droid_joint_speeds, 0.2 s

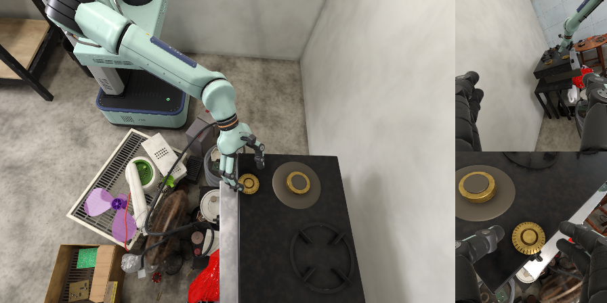R joints 64 33 40 85 104 -43 -20, 621 -772 783, 41 -52 -75, -70 -71 11, 84, tips 0 -54 177, 15 52 178, -15 53 178. L joints -16 12 -21 126 71 74 -94, 557 37 1011, 39 -92 -7, -86 -34 -38, 152, tips 0 92 177, 15 -91 178, -15 -91 178. Torso joints 286. Camera 533 -1012 1481, 2 41 -91, 100 5 5

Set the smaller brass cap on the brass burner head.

[-0.06, 0.15, -0.09, -0.07, -0.16, 0.05, 0.09, 0.45, 0.000, 0.000, 0.000, 0.000, 0.000, 0.000, 0.000, 0.000, 0.000, 0.00, 0.00, 0.00, 0.00, 0.00, 0.00, 0.00, 0.00, 0.000, 0.000, 0.000, 0.000, 0.000, 0.000, 0.000, 0.000, 0.000, 0.000]
